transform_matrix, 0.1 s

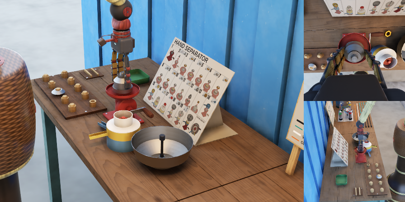R 573 99 161, 0 0 -100, 4 -100 0, 67. Camera -122 -1538 956, 40 80 -45, 90 -44 1
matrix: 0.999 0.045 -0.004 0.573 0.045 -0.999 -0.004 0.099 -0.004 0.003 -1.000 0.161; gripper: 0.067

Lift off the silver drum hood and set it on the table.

matrix: 0.999 0.045 -0.004 0.573 0.045 -0.999 -0.003 0.099 -0.004 0.003 -1.000 0.169; gripper: 0.057
